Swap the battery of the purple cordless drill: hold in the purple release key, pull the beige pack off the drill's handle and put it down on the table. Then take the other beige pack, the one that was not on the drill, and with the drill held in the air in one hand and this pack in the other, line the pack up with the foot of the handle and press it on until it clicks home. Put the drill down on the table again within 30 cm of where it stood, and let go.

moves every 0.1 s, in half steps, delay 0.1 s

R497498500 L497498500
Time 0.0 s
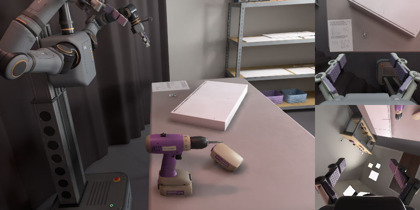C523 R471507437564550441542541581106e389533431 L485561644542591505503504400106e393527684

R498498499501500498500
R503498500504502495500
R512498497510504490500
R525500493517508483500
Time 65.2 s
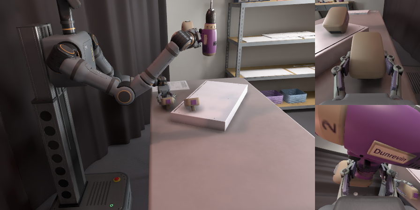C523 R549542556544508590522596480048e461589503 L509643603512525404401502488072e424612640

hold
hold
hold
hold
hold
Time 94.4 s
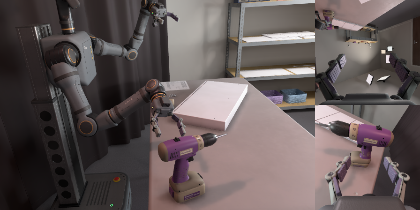C523 R509607443523545413410477464085e423617486 L520525612557543430578498562106e451573657

R498496499
hold
hold
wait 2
R500500500
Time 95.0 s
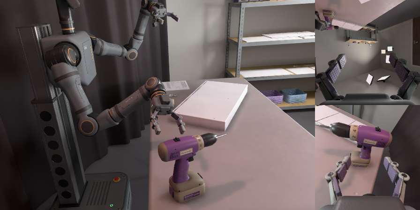C523 R509606444523544413410477464085e423617487 L520525612557543430578498562106e451573657

R502500501
hold
R500500500
hold
hold
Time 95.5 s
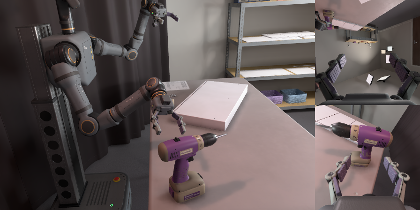C523 R509606444523544413410476464085e423617488 L520525612557543430578498562106e451573657

hold
hold
hold
hold
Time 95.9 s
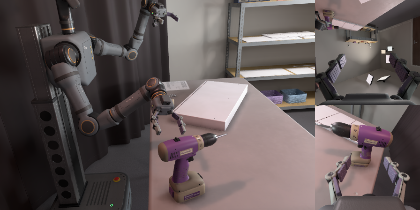C523 R509606444523544413410477464085e423617488 L520525612557543430578498562106e451573657

hold
hold
hold
hold
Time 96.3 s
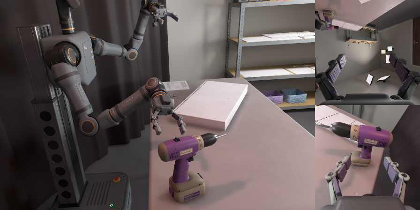C523 R509606444523544413410477464085e423617488 L520525612557543430578498562106e451573657

done
